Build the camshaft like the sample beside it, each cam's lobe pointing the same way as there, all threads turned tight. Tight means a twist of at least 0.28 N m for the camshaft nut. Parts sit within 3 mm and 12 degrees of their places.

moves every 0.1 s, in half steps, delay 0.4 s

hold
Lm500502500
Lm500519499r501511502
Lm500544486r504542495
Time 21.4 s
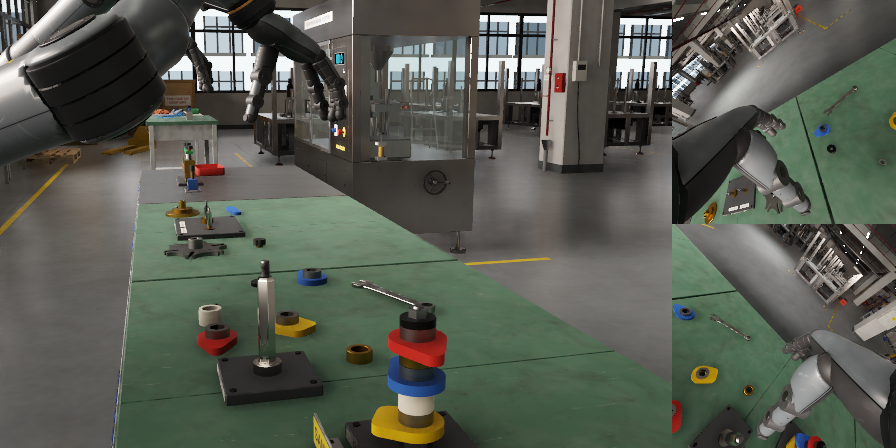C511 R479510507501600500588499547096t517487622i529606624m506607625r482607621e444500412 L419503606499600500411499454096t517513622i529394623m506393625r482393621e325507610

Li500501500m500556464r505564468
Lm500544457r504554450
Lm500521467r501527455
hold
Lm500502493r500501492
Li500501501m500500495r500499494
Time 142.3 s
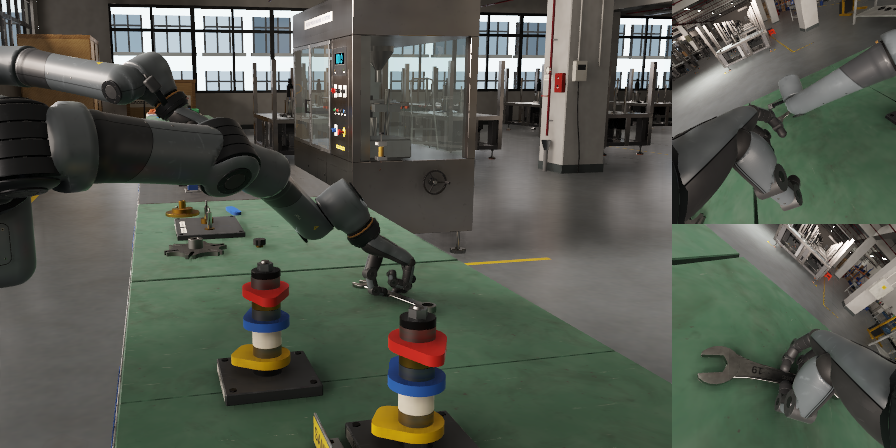C511 R522602592500600500597500522003t516532606i525559608m506544568r487540560e454527510 L436545584504597475404496471039t517492616i527416617m506457575r487460566e321492610

R498464499t501501499m500500503e509458496
R494456495t501504499i500495499r500500502e512450490 Le500500500
R494452490500492500500e521442477
R491454491502476501500m500500501r500499501
R486460484501462503500t501506498
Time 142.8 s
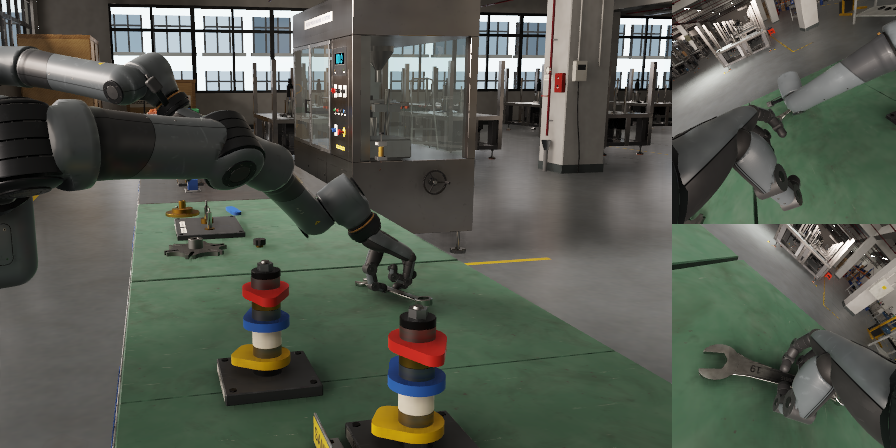C511 R521598592500600500597500523005t517530607i525559608m506544568r487541560e456522509 L436545585504597475404496471039t517492616i527416617m506457575r487460566e321493610

R482456479501450503500
R475454474502444501500
R469454468502440501500i500495497m500500499e527444426
R465454464501438503500r500501499e523454426
R462456460501438503500e520466423
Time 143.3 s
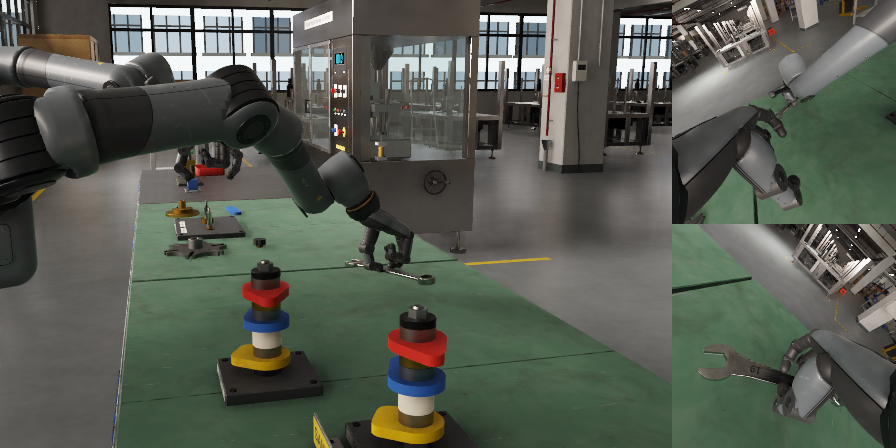C511 R519588589500600500591500542005t517530608i525559609m506544570r487541562e461509502 L436545585504597474404496471039t517492616i527416617m506457575r487460566e321492610

R458458455501436503500m500500499e519478420
R455458452501436503500m500500499r500500499e519490417
R452462445501438503500e519504417
R449464442501438503500m500500499e516514422
R446466440499436502500r500500499e510516429
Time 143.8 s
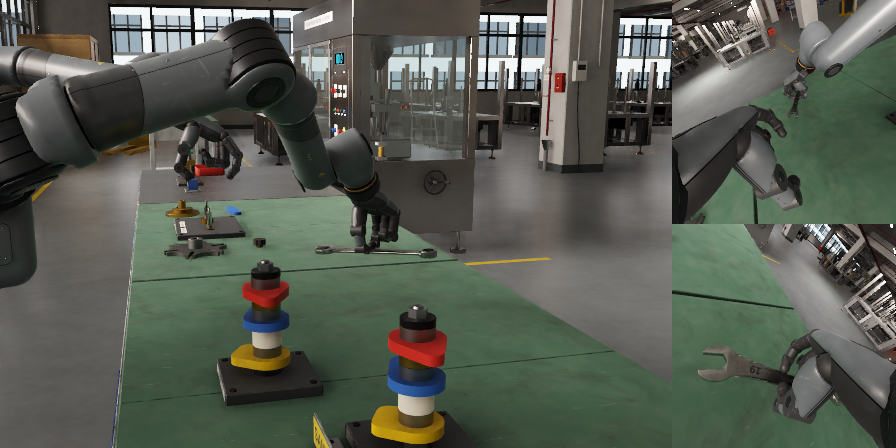C511 R509575578499600500549501587005t517530608i525559609m506544569r487541561e470494477 L436545585504597474404496471039t517492616i527416617m506457575r487460566e321492610

R444468439498436504500
R442470438498436504500
R441474435498438504500
R440476434498438504500
R440478434498436504500e496502469
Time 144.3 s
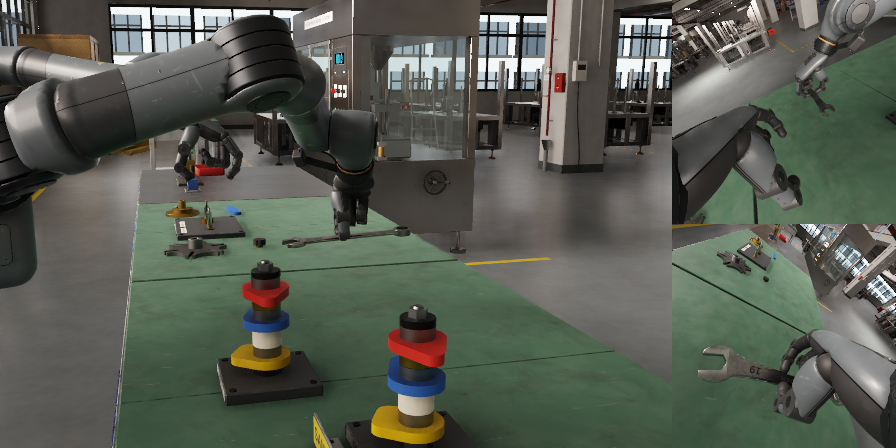C511 R495566563498600499492501600005t517530608i525559609m506544567r487541560e473497457 L436545584504597474404496471039t517492616i527416617m506457575r487460566e321492610

R441480435499436502500e495498475
R440482437499436502500e496500478
R442488438496436503500e498502483
R446490440496438503500e498502490
R449492442496438503500e498500495
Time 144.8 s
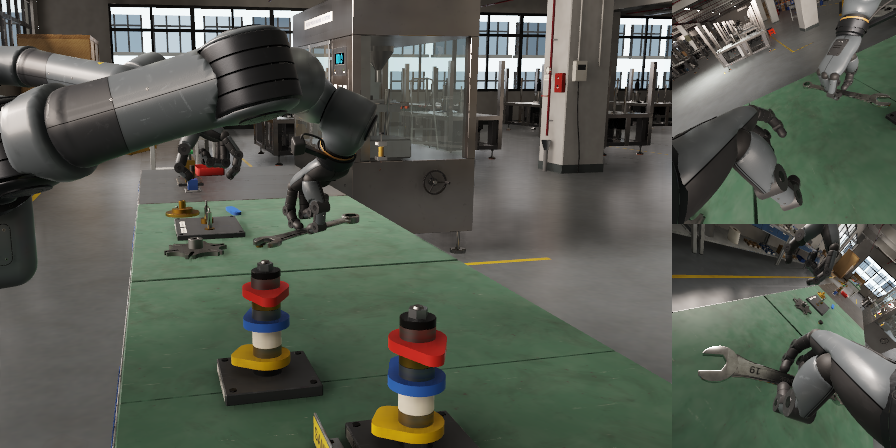C511 R481561547499600497443502582005t517530608i525559609m506544567r487541560e473499447 L436545584504597474404496471039t517492616i527416617m506457575r487460566e321492610

R454494446497438501500
R459496454497442501500
R466498462497448501500
R474500468497458501500
R479504471499470502500
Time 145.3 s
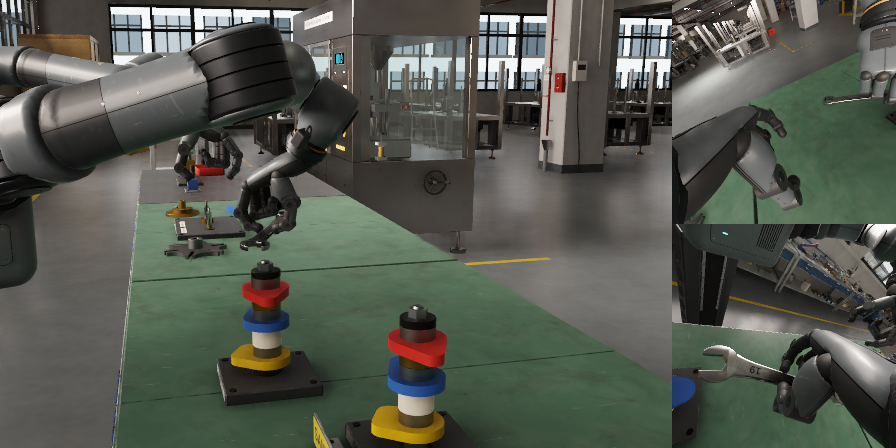C511 R466558529502600495406503533005t517530608i525559609m506544567r487541560e471498441 L436545584504597474404496471039t517492616i527416617m506457575r487460566e321492610

R484504478499484502500m500500499
R492500489
hold
hold
hold
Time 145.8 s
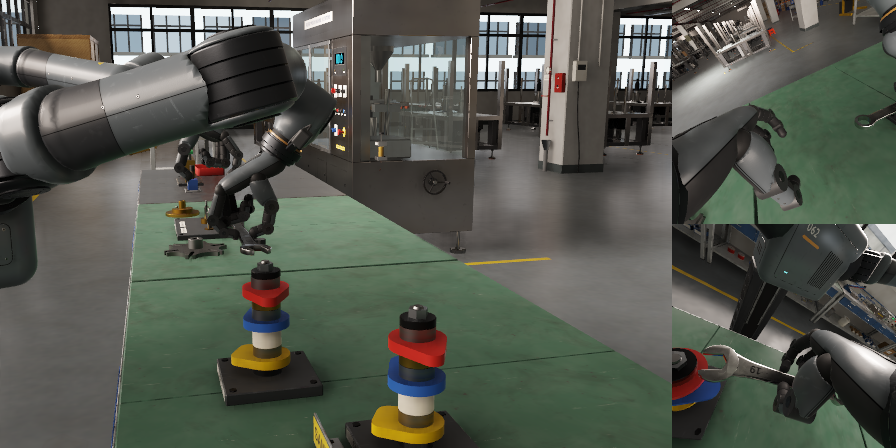C511 R459559521503600495400503500005t517530608i525559609m506544567r487541560e471499440 L436545585504597474404496471039t517492616i527416617m506457575r487460566e321492610

hold
R506500497502502501500
R513502493503504499500
R515506492504506500500
R513506493506508501500
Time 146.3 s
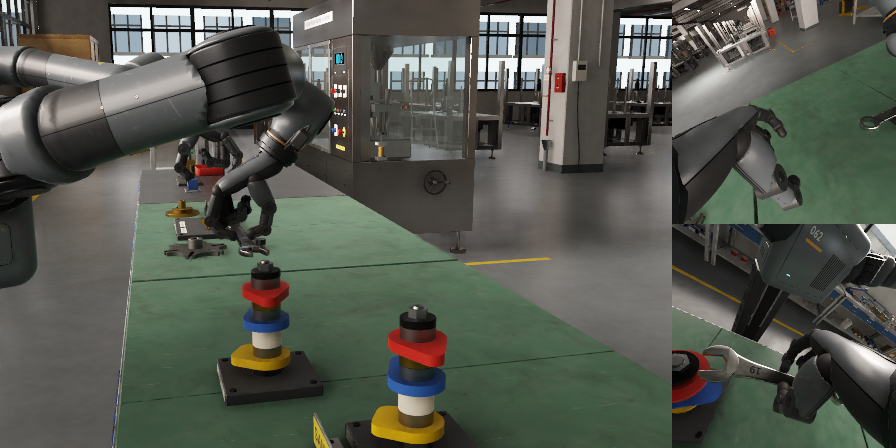C511 R459559520503600495400503499005t517530608i525559609m506544567r487541560e471499440 L436545585504597474404496471039t517492616i527416617m506457575r487460566e321492610

R510508494506508501500
R506508497504508500500
R503508499504508500500e495496488
R501506498504506502500e496494491
R500504500504504502500
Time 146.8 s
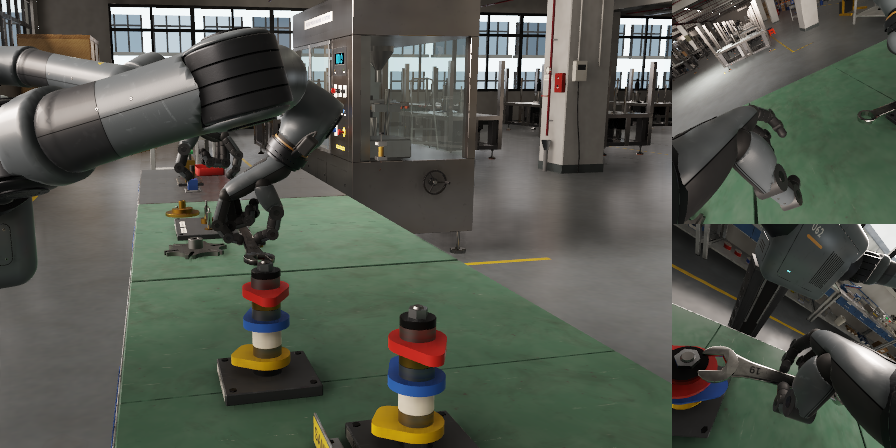C511 R462560519502600499400502505005t517530608i525559609m506544567r487541560e470500436 L436545584504597474404496471039t517492616i527416617m506457575r487460566e321492610

R500504500
R500502500503502499500
hold
R498498499500500500500
hold
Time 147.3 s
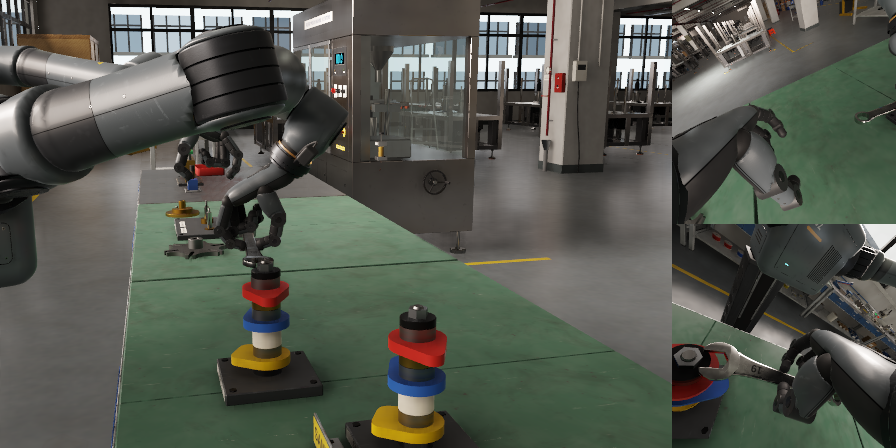C511 R463562519501600502400501510005t517530608i525559609m506544567r487541560e470500434 L436545585504597474404496471039t517492616i527416617m506457575r487460566e321492610

Rt501507497i499494497m500500499r500501499
R499498497500498500500
R499498497500496500500m500501498r500501498
R500498496t502506498i500495498
R503500495
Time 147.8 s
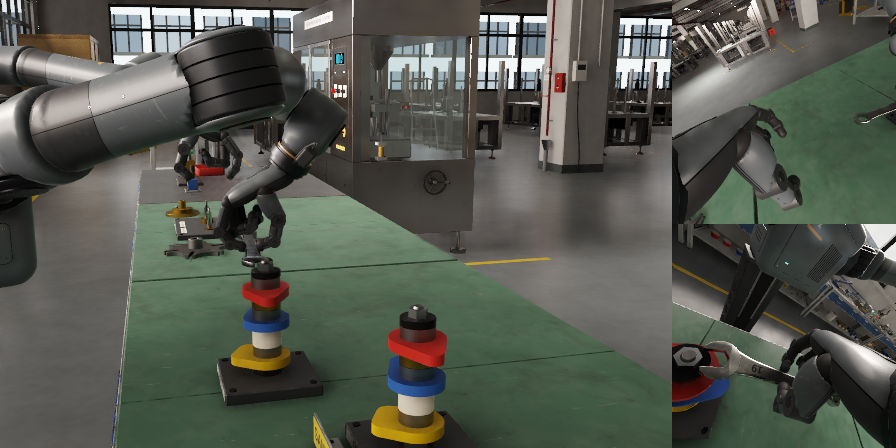C511 R462562519501600502401501510005t517530608i525559609m506544567r487541560e469500434 L436545584504597474404496471039t517492616i527416617m506457575r487460566e321492610

R504500493m500499501r500500501
R504500493
R501498494i500495497
Rt501505498
hold
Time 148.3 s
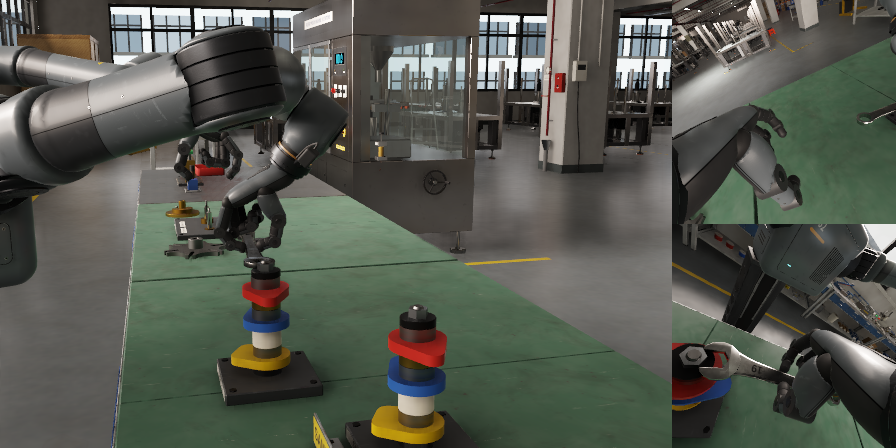C511 R463562518501600502400501509005t517530608i525559610m506545565r486542558e469500434 L436545585504597474404496471039t517492616i527416617m506457575r487460566e321492610

hold
R503500495
R506500489
R506500489
R505498491
R504498493
